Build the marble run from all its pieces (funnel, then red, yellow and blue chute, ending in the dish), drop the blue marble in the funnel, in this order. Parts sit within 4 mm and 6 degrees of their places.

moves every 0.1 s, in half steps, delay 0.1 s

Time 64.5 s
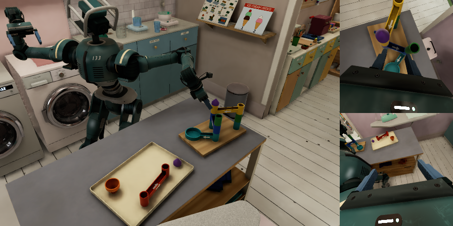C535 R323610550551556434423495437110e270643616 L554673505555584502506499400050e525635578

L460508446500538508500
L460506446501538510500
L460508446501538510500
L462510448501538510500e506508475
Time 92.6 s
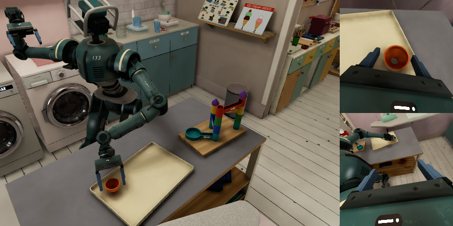C535 R323610550551556434423495437110e270643616 L444715411524564427405499468084e491661492

L500500500500500500460
L500500500500500500460
L500500500500500500460
L500500500500500500490
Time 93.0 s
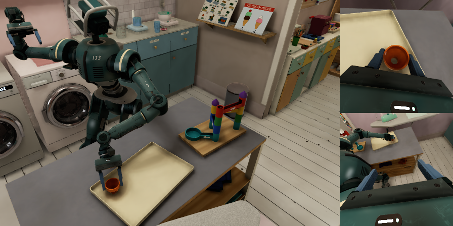C535 R323610550551556434423495437110e270643616 L444715411524564427405499468062e491661492

L500500500500500500490
L500500500500500500490
hold
L500496500
L506480503
L513458507
L531442520
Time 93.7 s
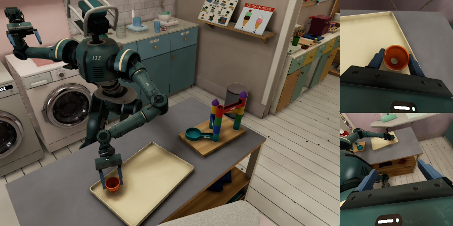C535 R323610550551556434423495437110e270643616 L445711412524564427405499468062e493660492

L551434531500496500500
L569434541500490500500
L578438547500486500500
L583446552501482499500
